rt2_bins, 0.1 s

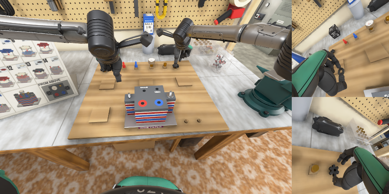R 695 -142 55, 2 -1 -100, 91 -41 3, 43, tips 15 18 124, 24 76 125, 7 76 125, -10 40 66, -21 39 59. L 460 133 122, 4 3 -100, -94 -34 -5, 10, tips 17 -29 107, 18 -63 109, 7 -45 64, -10 -42 57, -22 -41 52. Base. Head 3 44. Camera 115 4 394, 66 4 -75, 5 -100 0

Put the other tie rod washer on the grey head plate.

0 128 128 128 128 128 128 137 128 128 128 128 128 128 128 128 128 128 128 128 128 128 128 113 119 131 129 128 120 255 128 128 128 128 128 128 128 128 128 128 128 128 128 128 128 128 128 128 128 128
